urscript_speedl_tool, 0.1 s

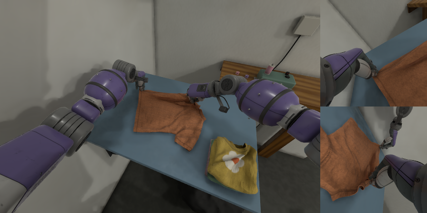R 160 485 478, 8 91 41, -94 -7 33, 0, tips 14 38 124, 22 48 125, 6 49 125, -13 47 122. L -97 492 574, 2 100 8, -20 8 -98, 0, tips 14 -44 124, 21 -49 125, 4 -52 126, -13 -47 122. Base. Head 8 48. Camera 545, 0 74 67, 100 0 0

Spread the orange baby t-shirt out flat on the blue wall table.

speedl(in_tool([-0.004, -0.004, 0.040, -0.09, 0.16, -0.06]), a=5) # right
rq_move(255) # right
set_thumb([0.000, 0.000, 0.000]) # right
set_index([0.000, 0.000, 0.000]) # right
set_middle([0.000, 0.000, 0.000]) # right
set_ring([0.000, 0.000, 0.000]) # right
speedl(in_tool([-0.007, -0.015, 0.018, 0.02, -0.01, -0.03]), a=5) # left
rq_move(255) # left
set_thumb([0.000, 0.000, 0.000]) # left
set_index([0.000, 0.000, 0.000]) # left
set_middle([0.000, 0.000, 0.000]) # left
set_ring([0.000, 0.000, 0.000]) # left
set_base([0.000, 0.000, 0.00])
set_head([0.00, 0.00])
